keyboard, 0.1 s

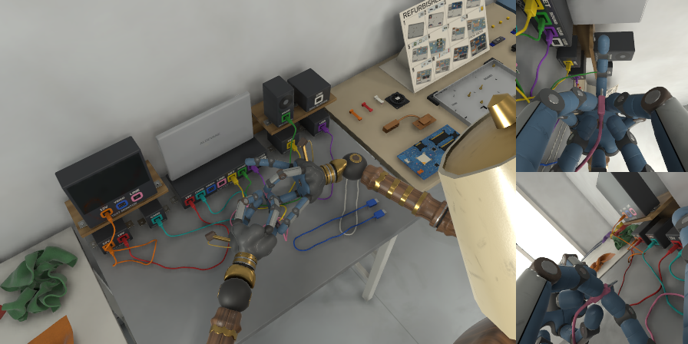R -34 1029 707, -93 -7 -35, -8 100 0, 4, tips 0 -11 162, 116 0 177, 0 12 162, -127 0 173. L -33 1029 681, 26 2 97, -66 -73 19, 25, tips 0 22 179, 22 0 179, 0 -22 179, -22 0 179. Base. Camera 1184, -4 80 60, 100 5 0

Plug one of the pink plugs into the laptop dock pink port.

R> x4 L> d1 s1 x7 thumb 0 -4 0 index -4 0 0 middle 0 4 0 ring 4 0 0
